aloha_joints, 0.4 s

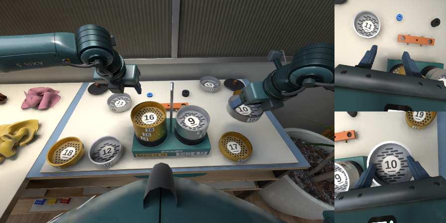R joints 98 72 -95 131 -108 75 55, 427 -266 162, 44 4 -90, 10 -99 1, 76. L joints 100 40 -95 115 -109 77 72, 495 114 180, 47 -6 -88, -11 -99 2, 60. Torso joints 314. Base. Head -2 47. Camera 109 -3 481, 68 -2 -73, -3 -100 0
[1.748, 0.690, -1.663, 2.001, -1.902, 1.349, 1.259, 0.55, 1.711, 1.265, -1.650, 2.286, -1.878, 1.317, 0.963, 0.70, 0.314, 0.000, 0.000, 0.000, -0.035, 0.819]

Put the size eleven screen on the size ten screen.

[1.638, 0.727, -1.719, 1.786, -1.959, 1.213, 1.113, 0.55, 1.804, 1.004, -1.608, 2.400, -1.806, 1.441, 1.265, 0.74, 0.313, 0.000, 0.000, 0.000, -0.034, 0.819]
